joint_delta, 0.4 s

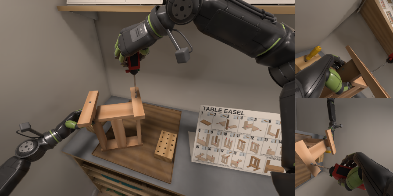R joints 118 39 -82 100 99 -60 -41, 513 -58 491, 70 -1 -71, -5 100 -7, 35, tips 11 19 124, 26 69 125, 4 70 125, -12 70 121, -28 69 109. L joints 21 46 -26 99 128 -30 13, 514 138 252, -1 -100 0, -100 1 -2, 53, tips 16 -14 124, 21 -82 125, 4 -82 125, -12 -82 122, -27 -77 109. Torso joints 458. Base. Head -13 38. Camera 106 -18 640, 77 -17 -61, -22 -98 0

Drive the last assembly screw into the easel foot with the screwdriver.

R496499493503495497506485t514560464i495472489m501485495r500492498l501497500 L501501499500500501502485t504448479i500531492m500518496r500507500l500500500 B500500500
